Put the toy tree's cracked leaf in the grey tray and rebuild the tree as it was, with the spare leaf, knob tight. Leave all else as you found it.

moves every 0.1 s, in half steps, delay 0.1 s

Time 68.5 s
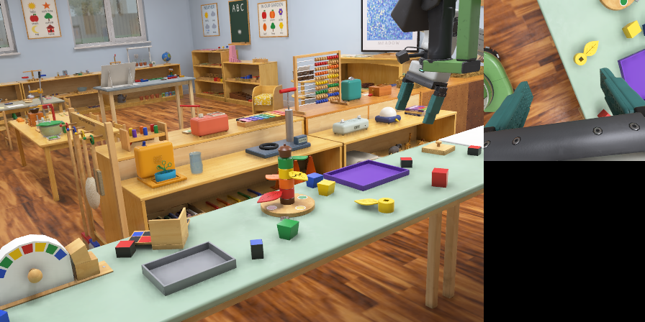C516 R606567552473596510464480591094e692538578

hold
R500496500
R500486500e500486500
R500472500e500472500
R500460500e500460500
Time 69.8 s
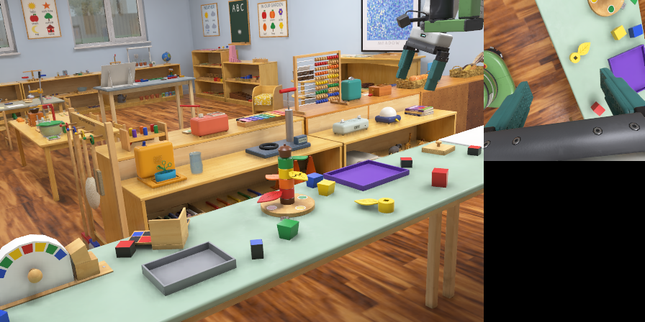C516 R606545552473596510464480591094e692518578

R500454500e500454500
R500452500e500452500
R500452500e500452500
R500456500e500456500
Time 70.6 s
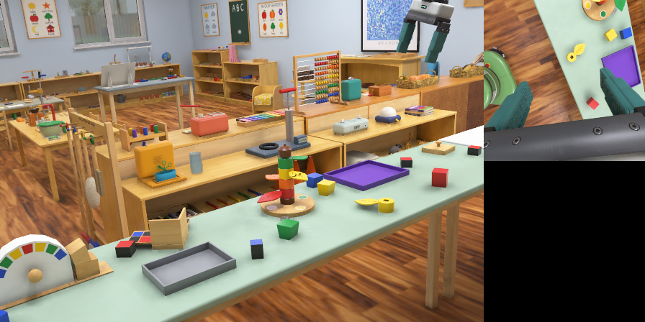C516 R606530552473596510464480591094e692501578

hold
hold
hold
B500502500
B502507500
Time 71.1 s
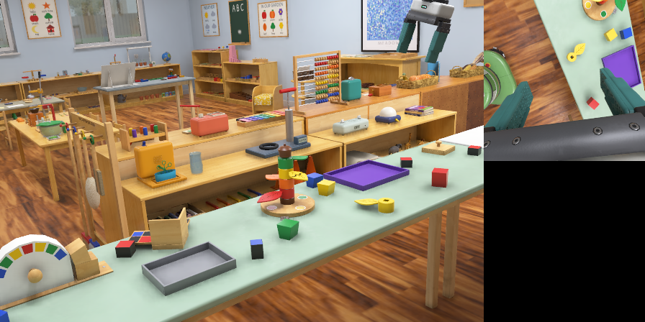C516 R606529552473596510464480591094e692501578

B504515500
B506524500
B507532499
B509539499
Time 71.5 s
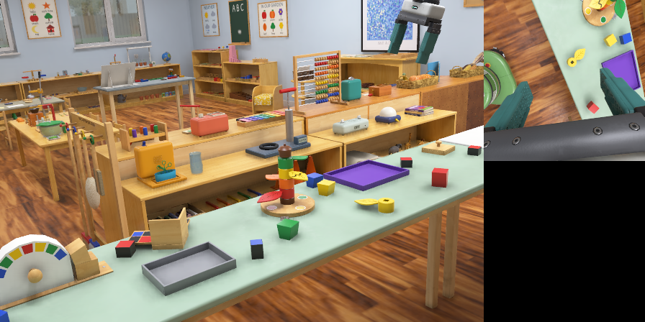C516 R598529550473596510464480591094e686501577

B511545499
B512551499
B513557499
B515561499
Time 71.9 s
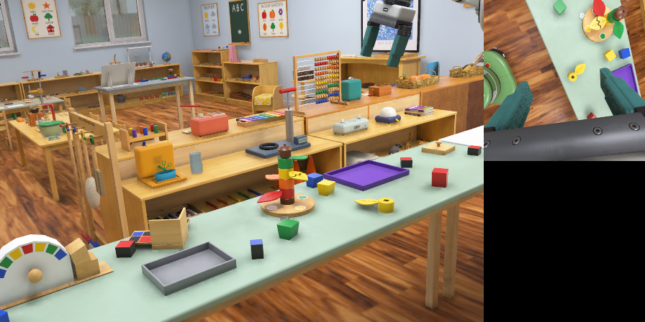C516 R578529545473596510464480591094e667501572

B516564499
B516566499
B516568499
B516568499
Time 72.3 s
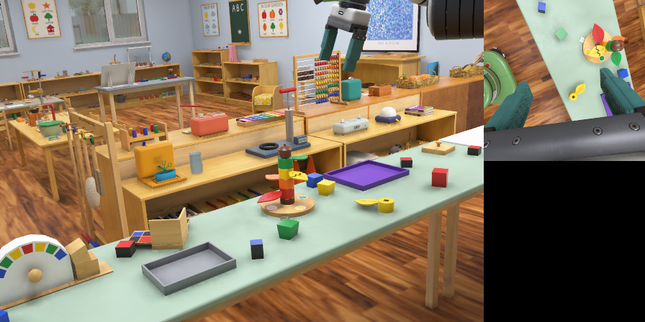C516 R550529538473596510464480591094e640501565

B516567499
B516566499
B515563499
B514559499
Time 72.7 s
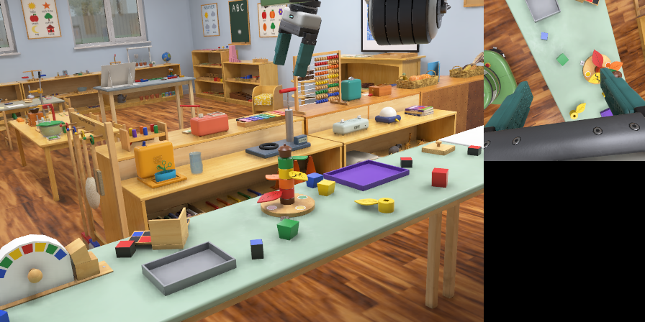C516 R521529531473596511465480591094e611501557

B513555499
B512549499
B510543499
B508536500
